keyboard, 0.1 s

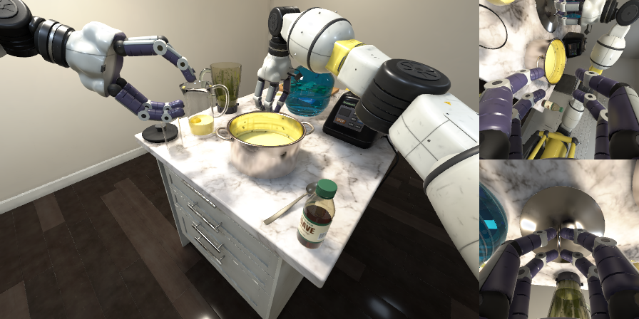R 139 347 891, -4 98 17, -68 10 -73, 6, tips 29 -17 232, 29 14 231, -29 14 231, -29 -14 231. L -156 162 543, 87 44 21, 43 -90 10, 70, tips 29 48 234, 29 -48 234, -29 -48 235, -29 48 234. Camera 415, 0 58 81, 100 0 0

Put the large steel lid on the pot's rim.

R> d1 f3 w1 thumb 0 -10 4 index 0 17 7 middle 0 18 6 ring 0 -17 6 L> x1
